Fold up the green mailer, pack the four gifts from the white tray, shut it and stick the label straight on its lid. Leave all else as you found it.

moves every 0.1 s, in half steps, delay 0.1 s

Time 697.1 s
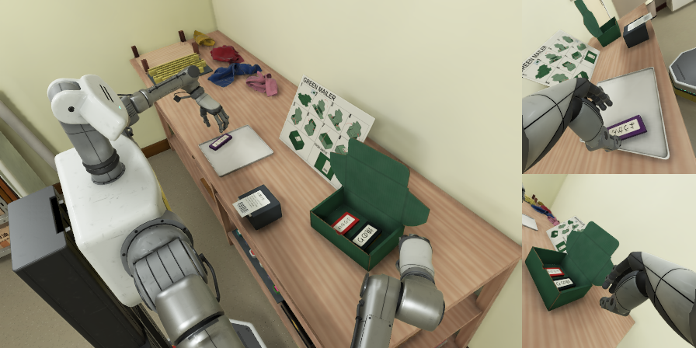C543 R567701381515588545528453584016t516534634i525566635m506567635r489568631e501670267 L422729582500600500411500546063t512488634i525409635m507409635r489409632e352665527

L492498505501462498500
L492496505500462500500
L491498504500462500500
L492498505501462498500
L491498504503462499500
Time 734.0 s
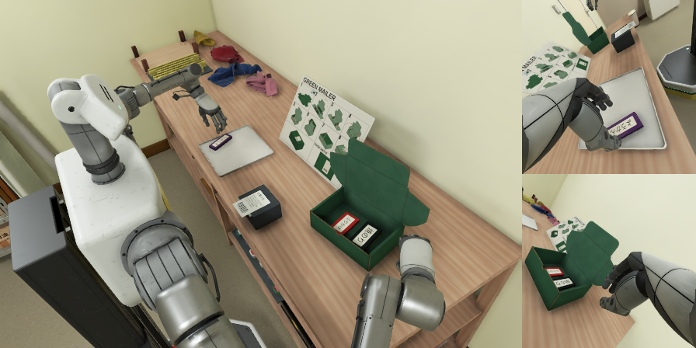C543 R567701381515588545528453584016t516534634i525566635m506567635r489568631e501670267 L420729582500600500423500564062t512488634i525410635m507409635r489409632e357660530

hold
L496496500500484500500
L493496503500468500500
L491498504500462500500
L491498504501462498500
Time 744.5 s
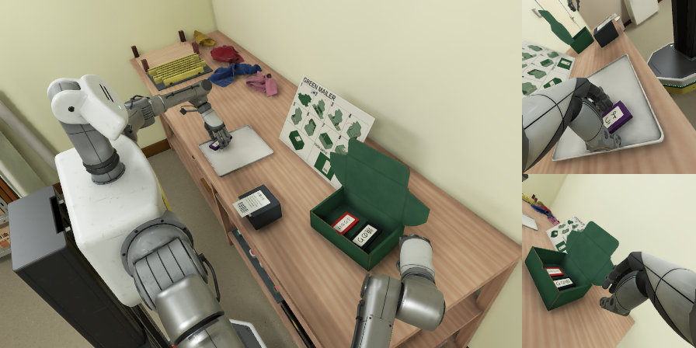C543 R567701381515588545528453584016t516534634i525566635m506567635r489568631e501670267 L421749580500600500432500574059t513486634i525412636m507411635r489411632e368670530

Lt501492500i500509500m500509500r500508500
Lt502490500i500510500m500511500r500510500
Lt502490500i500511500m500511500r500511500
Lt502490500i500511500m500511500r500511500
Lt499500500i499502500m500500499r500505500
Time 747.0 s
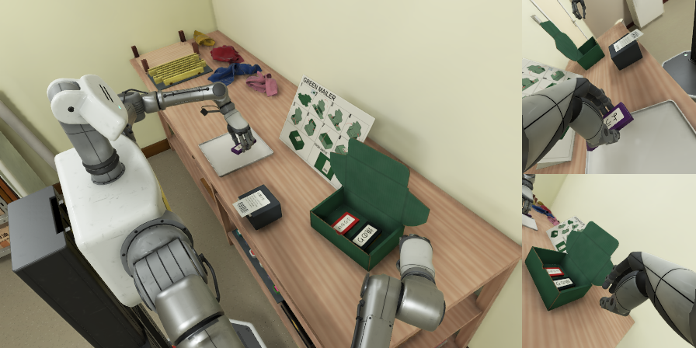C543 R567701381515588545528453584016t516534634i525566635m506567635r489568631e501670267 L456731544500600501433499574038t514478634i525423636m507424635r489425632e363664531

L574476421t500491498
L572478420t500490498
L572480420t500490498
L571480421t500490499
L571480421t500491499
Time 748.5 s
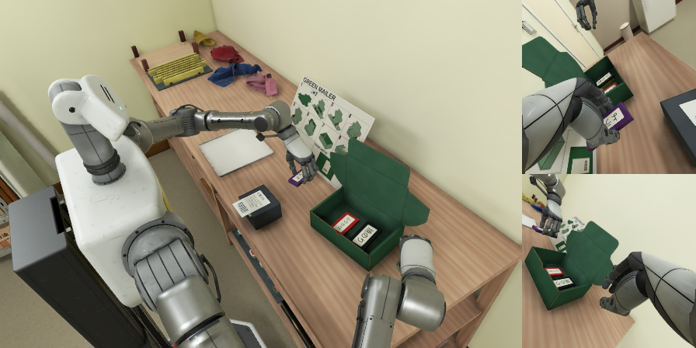C543 R567701380515588545528453584016t516534634i525566635m506567635r489568631e501670267 L513722479499600500434500575038t514478634i525423636m507424635r489425632e414681522

L564496417t500490498
L566500418t500491498r500502499
L566506418t500491499
L563510419t500491499
L557520425t500490499r500501500
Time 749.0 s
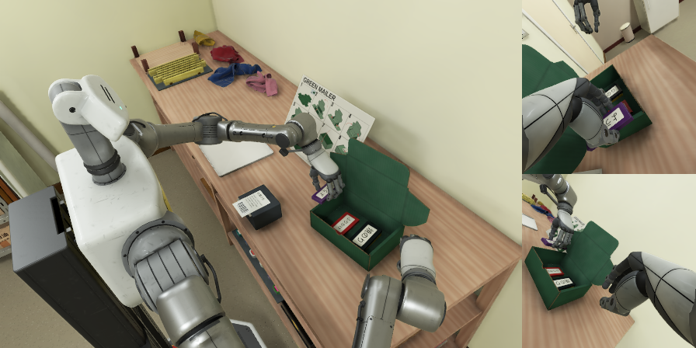C543 R567701380515588545528453584016t516534634i525566635m506567635r489568631e501670267 L531723458499600500434499575038t514478634i525423636m507424635r489426631e435684510

L550530437t500490498
L532550459t500490498
L516566477t500490498m500503499
L504570493t500491498
L497564501t500491499
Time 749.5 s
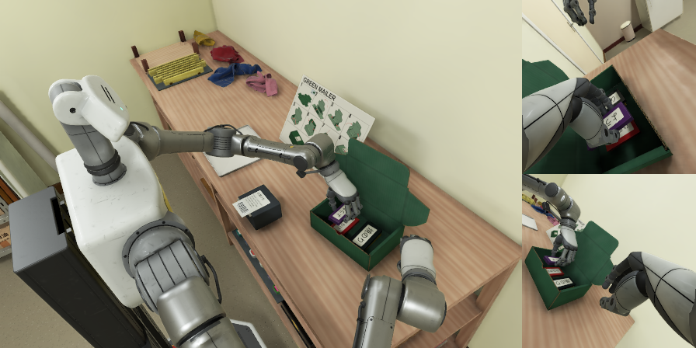C543 R567701380515588545528453584016t516534634i525566635m506567635r489568631e501670267 L539736447499600500434499575038t514478634i525423636m507424635r489425632e443690499

L496554502t500491498
L496542502t500490498
L497522501t500490498
Lt500491499
Lt500491499
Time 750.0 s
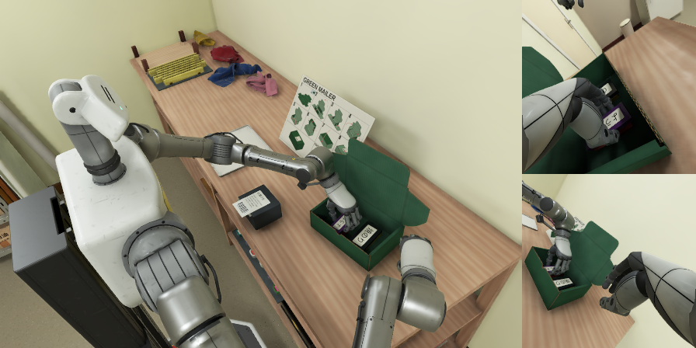C543 R567701380515588545528453584016t516534634i525566635m506567635r489568631e501670267 L539746447500600500434500575038t514478634i525423636m507424635r489425632e442693496

Lt500491499
Lt500490498
Lt500490498
Lt500490498
L496498502t500491498
Lt500491499
Lt500491499
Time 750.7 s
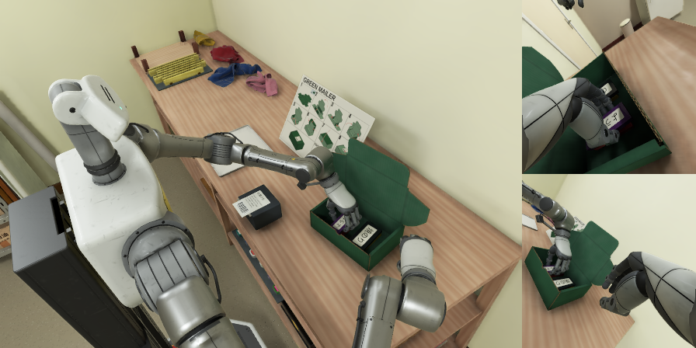C543 R567701380515588545528453584016t516534634i525566635m506567635r489568631e501670267 L539746448500600500434500575038t514478634i525423636m507424635r489425632e441693497

Lt500490499
Lt500490498
Lt500495499i500503499m500501499r500501500
Lt500501500i500501500m500501500r500501500
Li500499500m500499500r500499500
hold
Lt500501500i500498500m500498500r500498500
Lm500498500r500498500
Lt499505500i500495500m500495500r500494500
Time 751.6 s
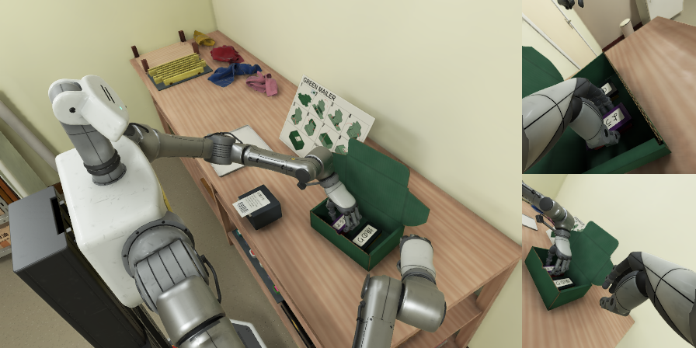C543 R567701380515588545528453584016t516534634i525566635m506567635r489568631e501670267 L539746448500600500434500575043t513481634i525421636m507422635r489423632e441693497

Lt499504500i500495500m500494500r500492500
Lt500502500
Lt500499500
R495484520501502498500t500501500r500499500 L497482501i499500500
R493460554504504498500t500506498i500497499m500499499 L497452501
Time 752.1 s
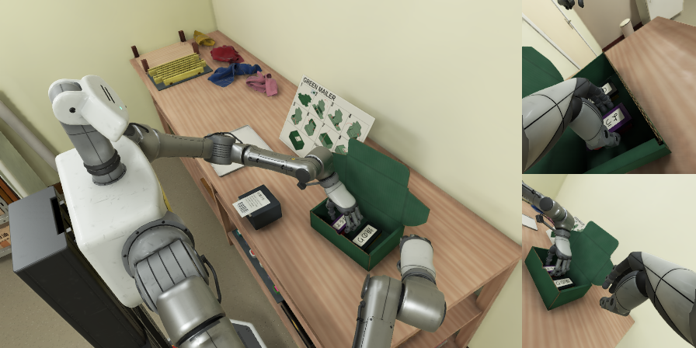C543 R567700382515588545528452583016t516535634i525566635m506567635r489568631e501671267 L539745448500600500434500575050t513483634i525416636m507416635r489416632e441693497

R492442579505506499500t500499500i500501500m500501500r500498500 L496428502
R491436588505506499500t500507498i499497499m500498499 L493418503
R490438590507506497500t499497501i500501501m500500501 L485422505498494499500t500501500i500499500m500499500r500499500
R489438589507506497500i500501501m500501501r500499500 L473436510498482496500
R487442591504510498500t500506499i500497499m500499500r500498500 L458458515496472495500t500502500i500497500m500498500r500498500
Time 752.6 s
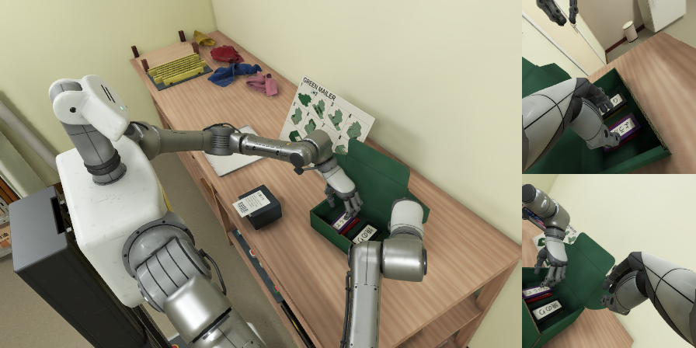C543 R566685404519586548532448579013t516536634i525566635m506566635r489566631e512683285 L536726449502600500430501571051t513483634i525416636m507415635r489415632e440688503

R487448595502516497500t500499501i500499500m500499500r500499500 L446478519495466492500
R487456599501520498500t500502501i500496500m500495500r500497500 L441492520493464491500t500502500i500497500m500497500r500497500
R486460601501522498500t499498500i500501500m501500500 L440494522493462491500t500502500
R486464601501522498500t501511497i499495498m500497499r500497500 L440494522495462492500t500503500i500498500m500497500r500497500
R486464601501522498500t500502500i500498500m500498500 L440496522496462491500i500498500
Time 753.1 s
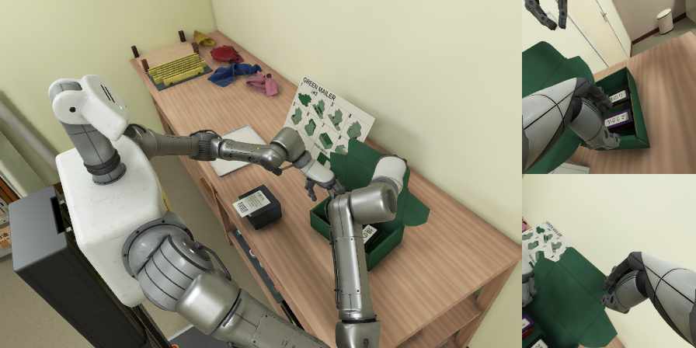C543 R564674429527585545545447572007t517540633i524562634m507564635r489562631e522693317 L523722454510599497411510545057t513486634i525413636m507412635r489412632e421699506

R485466598501522498500t500501501m500496500r500496500 L444496520496462491500t500503500i500497500m500498500r500498500
R486468592500520500500t500499502i501499502m500496501r500496500 L445496518495464492500t500503500i500497500m500497500r500497500
R489474573498516499500t500502501i501497501m500496501r500496500 L457496514496474495500
R493484543t501504500i500495500m500495500r500496500 L474498508499484497500
R496494514501504498500t500505499i499496499m500498499 L489500503
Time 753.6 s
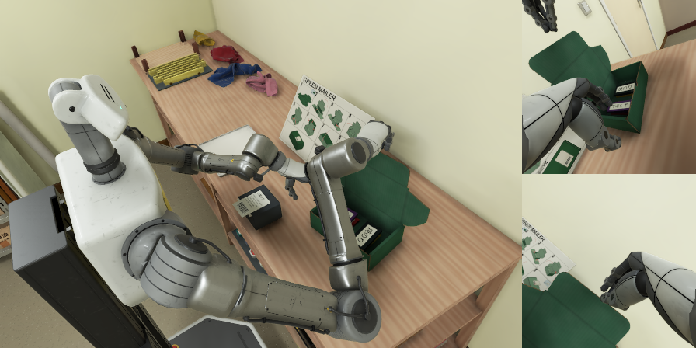C543 R562667450534585540555447565000t517543635i525558636m506558636r489557631e526693344 L511721458517598496403517519064t512489634i525409636m507409635r489408632e406708503

R499498502t502515494i498491496m500495497 L498500496500498500500
R499498497t503526488i497485493m499493496
Rt503528486i497483492m499492496
Rt502518492i498488495m500496498
Rt501507497i498494498m501500501
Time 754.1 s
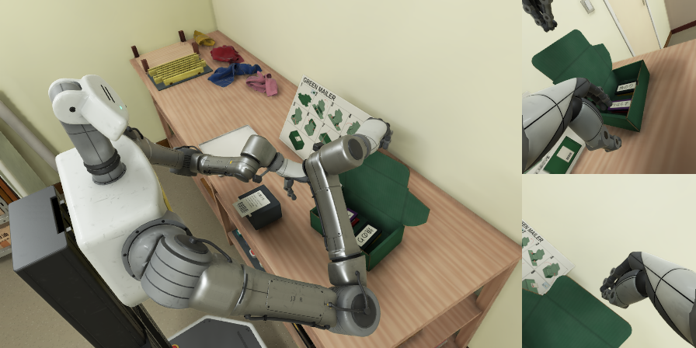C543 R562667450535585540555447564000t519550632i528556635m506552633r489555631e525693345 L511721458517598497403517518064t512489634i525409636m507409635r489408632e406709502

Rt500497501i497499500m501503502
Ri498499499
Rt500498500i499498499 L498500496
hold
hold
hold
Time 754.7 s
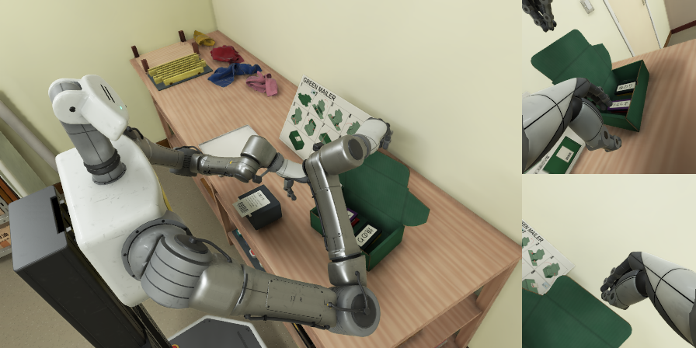C543 R562667450535585540555447564000t518546633i525557635m507554634r489555631e525693345 L511722458517598497403517518064t512489634i525409636m507409635r489408632e406709502

R504506505t500501500 L497516501
R511514509 L500532500
R513518513500502500500 L500538500500502500500
R512518512 L500534500
R510516511 L497532501
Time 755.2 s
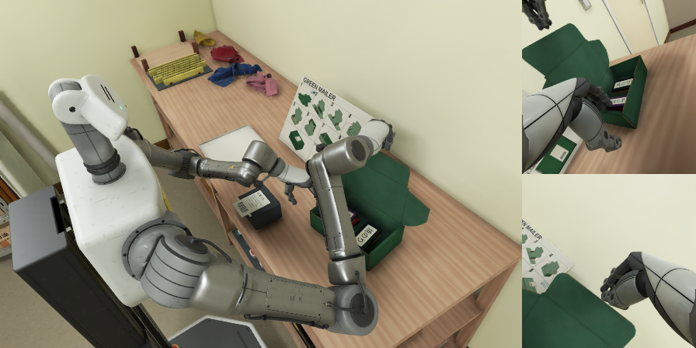C543 R565671453535585540556447564000t518546633i525557635m507555635r489555631e524694346 L512729458517598496403517519064t512489634i525409636m507409635r489408632e403711500

R508512507 L497528498
R504512505t500502500 L497516498
R501512503t501506498i499495498m500499499 L497512498m499501501
R490514494500500500500t504517492i497487495m499495497 L498510499501500503500
R477512484500500500500t506527485i496480491m499491495
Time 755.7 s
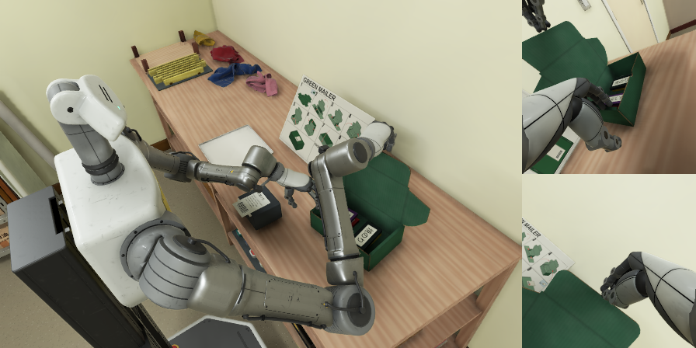C543 R565673453535584540556446563000t519551632i526559636m506556634r489555631e523696346 L511731458519598497404519519065t512489634i525409636m506407634r489408632e401712499

R468512476501500498500 Lm500502502
R466510475t504519488i498480491m500494497 Lm500502502
R466512475501500498500t505523487i504477490m500494497r500496500
R468514476 Lm500503502
R466518475503500499500t504520490i498479491m500496499
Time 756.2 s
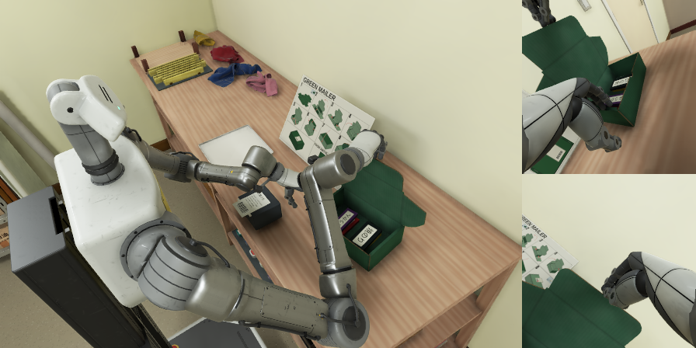C543 R557674447537583542555444562000t519554630i524560636m506550631r489552631e519701341 L511731458519598497404520519065t512490634i525409636m506408635r489408632e401712499

R466522475503500499500t503515493i498482493m500499500
R468528476504500498500t502510496i497486494m500501501
R470534477504500498500t499504499i494491497m500504503 Lm500503501
R471544478504500498500t499499501i497492497m501505504
R473546479506500494500t499497502i498492498r499504500 Lm500504501
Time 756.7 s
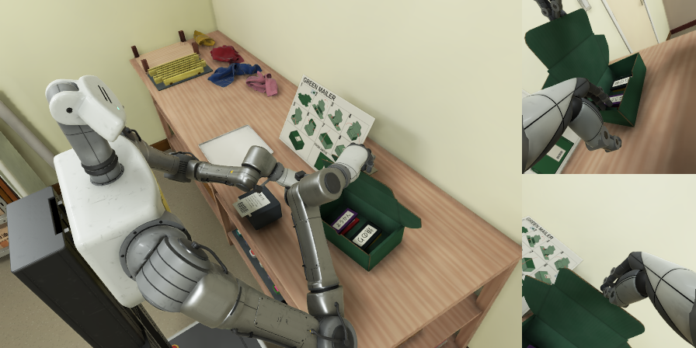C543 R549680441540580545553440560000t519554631i526561637m506551633r489551631e511709334 L511731458519598497404520519065t512490634i525409636m507408635r489408632e401712499

R475550480510498492500t499499501i498491497
R482562484512498491500t499500500i497490496m500502501
R492574493511500490500t499501500i497488496m500501501
R502580504510502492500t499502499
R512574512509500493500t499504499i497487496m500500501e440530487
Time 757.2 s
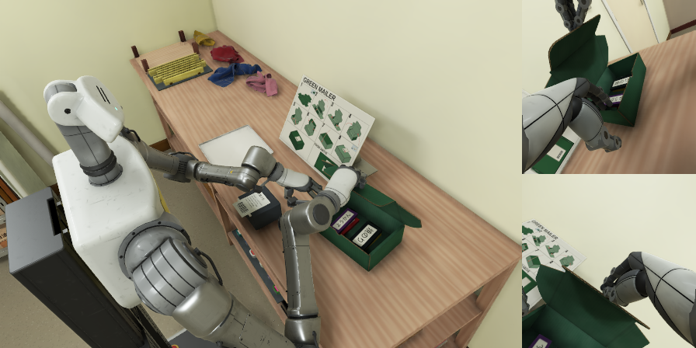C543 R545694438546572552548431554000t519554632i526561637m506552633r488555631e493721325 L511731458519598497404520519064t512490634i525409636m506409635r489408632e401712499

R516562512504500498500t499502499i497489496m500501501
R523554516496500502500t499495501i498494498m500503502 Lm500503501
R522542518494500506500t501505497i497487495m500501500
R502500501499500502500t502509496i497485495m500499500
R476452478505500496500t501512495i496485494m500499499 Lm500503501
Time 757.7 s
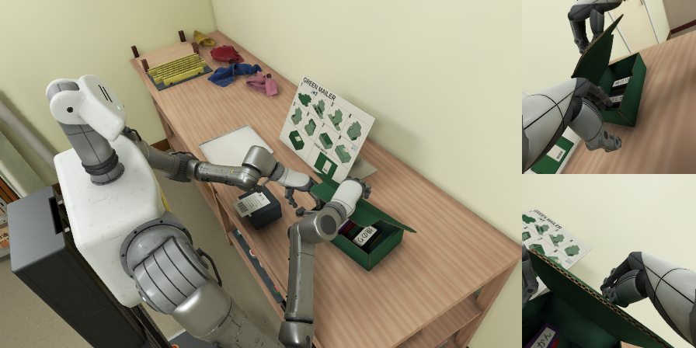C543 R549705441544574551549432555000t519553631i526560637m506551633r488555631e490722326 L512731458519598497404520519064t512490634i525409636m507410635r489408632e401712499

R466420468502500497500t501512495i496485494
R467412469496500502500t501513494i496484493m500499499
R477416477491500507500t501514494i496483493 Lm500502501
R483424482491500507500t501506498i497488496m500501501e565460511
R488446488t499497501i498494498m500503502e548470510
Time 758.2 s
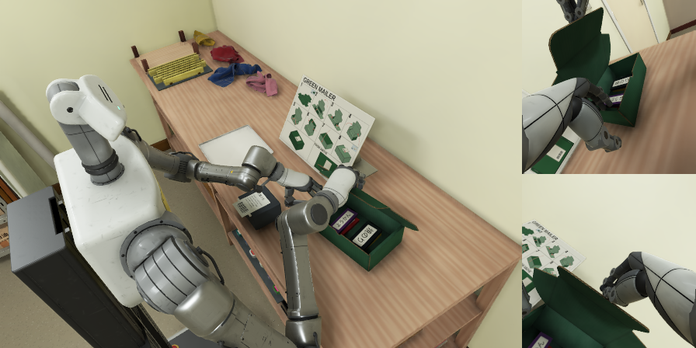C543 R542684434543576549550435557000t519554632i526560637m506550633r488555631e501715325 L512731458519598497404520519064t512490634i525409636m506409635r489408632e401712499

R492470493t499494501i499494498m500504502
Ri499495499
hold
hold
hold
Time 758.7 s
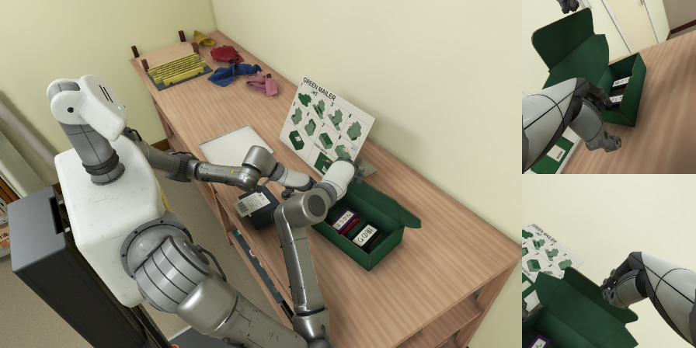C543 R541681433543576549550435557000t519550632i527559637m506551633r488555631e504714326 L511731458519598497404520519064t512490634i525409636m506409635r489408632e401712499

hold
R499500502
Rt499497500
Ri499497499
hold
Rm500504502 Lm501502502
R500494500498500503500
R504474505489500510500
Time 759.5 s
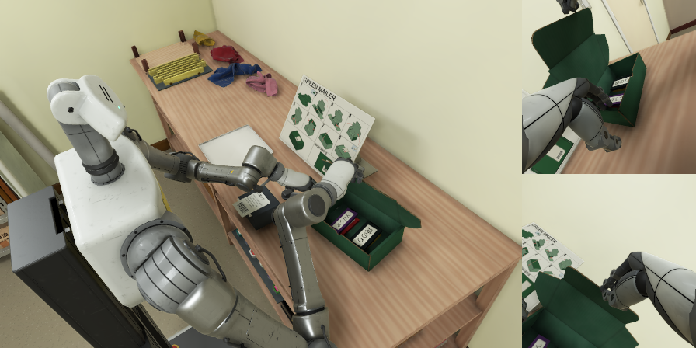C543 R541681433543576548550436557000t519549631i527558637m506551633r488555631e504713326 L511731458519598497404520519064t512490634i525409636m507409635r489408632e401712499

R507454509482500515500
R505460508483500513500 Lm500503501
R501478503490500508500
hold
Lm499502501
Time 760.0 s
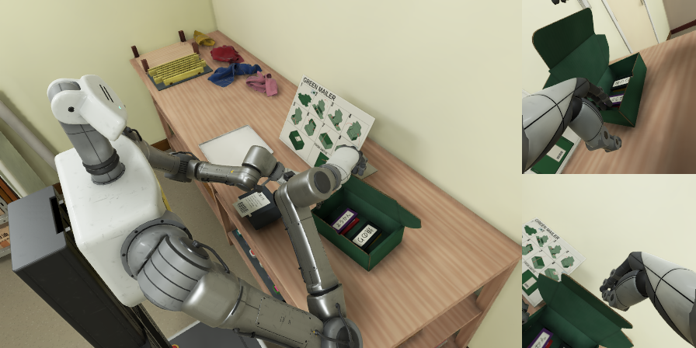C543 R542674434535585540556447564000t518548631i526558637m506554634r488555631e516704334 L512731458519598497404520519064t512490634i525409636m507409636r489408632e401712499

R498498499
Rm501500500
R500500500
R504506505 L498504499
R509512508 L498500499
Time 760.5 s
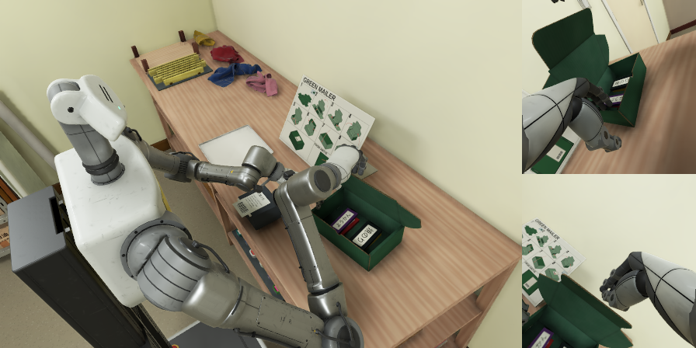C543 R543674435535585540556447564000t518548631i526558637m507554635r488555631e515704334 L511731458519598497404519519064t512490634i525409636m506409636r489408632e401712499

R512516512 L501506498m500502500
R510516511i499497499 L499512497
R507514509 L497514498
R506512506
R506512506 Lm500501501
